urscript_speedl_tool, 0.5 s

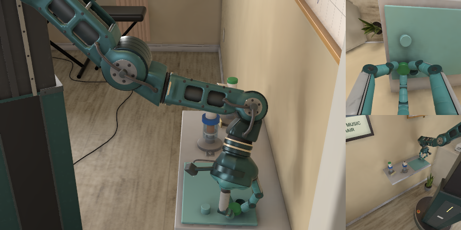R 134 681 782, 8 99 11, 53 -14 84, 26, tips 0 -21 151, 18 11 151, -18 10 151. Base. Camera 702, 0 49 87, 100 1 0

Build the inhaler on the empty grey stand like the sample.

speedl(in_tool([0.000, 0.005, -0.029, 0.00, 0.01, -0.03]), a=5)
rq_move(240)
set_thumb([0.000, 0.025, -0.019])
set_index([-0.029, -0.017, -0.028])
set_middle([0.028, -0.016, -0.028])
set_base([0.000, 0.000, 0.000])
